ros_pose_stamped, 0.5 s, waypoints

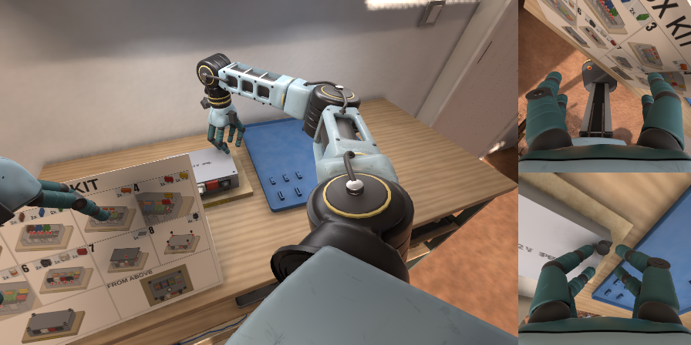R 467 -507 99, -8 2 -100, -19 -98 0, 28, tips 18 -22 131, 19 22 131, -19 22 131, -19 -22 131. L 409 -53 266, 0 0 -100, 0 -100 0, 112, tips 19 66 131, 19 -66 131, -19 -66 131, -19 66 131. Base. Head -59 45. Camera 96 -72 544, 36 -60 -71, -86 -51 0
right_pose: {position: {x: 0.4672, y: -0.5073, z: 0.0994}, orientation: {x: -0.994, y: 0.096, z: 0.041, w: 0.004}}
right_gripper: {position: 0.0282}
right_thumb: {thumb_x: 0.0182, thumb_y: -0.0223, thumb_z: 0.1312}
right_index: {index_x: 0.0186, index_y: 0.0222, index_z: 0.1307}
right_middle: {middle_x: -0.0186, middle_y: 0.0221, middle_z: 0.1313}
right_ring: {ring_x: -0.0186, ring_y: -0.0221, ring_z: 0.1312}
left_pose: {position: {x: 0.4087, y: -0.0527, z: 0.2656}, orientation: {x: -1.000, y: 0.000, z: 0.001, w: 0.001}}
left_gripper: {position: 0.1117}
left_thumb: {thumb_x: 0.0186, thumb_y: 0.0661, thumb_z: 0.1310}
left_index: {index_x: 0.0186, index_y: -0.0661, index_z: 0.1311}
left_middle: {middle_x: -0.0186, middle_y: -0.0661, middle_z: 0.1310}
left_ring: {ring_x: -0.0186, ring_y: 0.0661, ring_z: 0.1310}
base: {forward: 0.0000, left: 0.0000, turn_left: 0.000}
head: {pan: -1.031, tilt: 0.786}

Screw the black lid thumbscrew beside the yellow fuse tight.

right_pose: {position: {x: 0.4773, y: -0.5275, z: 0.0997}, orientation: {x: -0.846, y: -0.532, z: 0.035, w: -0.020}}
right_gripper: {position: 0.0264}
right_thumb: {thumb_x: 0.0182, thumb_y: -0.0198, thumb_z: 0.1307}
right_index: {index_x: 0.0186, index_y: 0.0197, index_z: 0.1301}
right_middle: {middle_x: -0.0186, middle_y: 0.0181, middle_z: 0.1303}
right_ring: {ring_x: -0.0186, ring_y: -0.0186, ring_z: 0.1302}
left_pose: {position: {x: 0.4089, y: -0.0529, z: 0.2656}, orientation: {x: -1.000, y: 0.000, z: 0.001, w: 0.001}}
base: {forward: 0.0004, left: 0.0002, turn_left: 0.000}
head: {pan: -1.026, tilt: 0.786}
